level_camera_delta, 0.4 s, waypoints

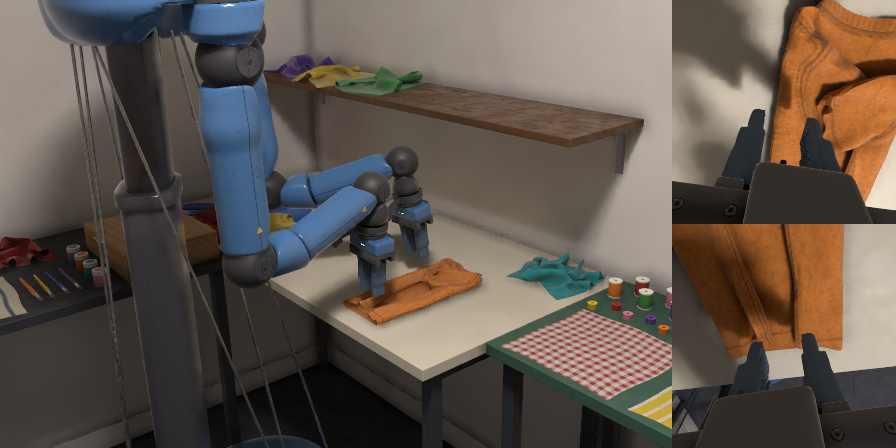R 44 703 1517, -3 100 5, 58 5 -81, 32. L 159 699 1702, 15 99 4, 58 -5 -81, 34. Base. Camera 766, -2 34 94, 100 5 0

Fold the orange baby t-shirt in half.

R500501500500500500500 L500500500500500500500 B501497512
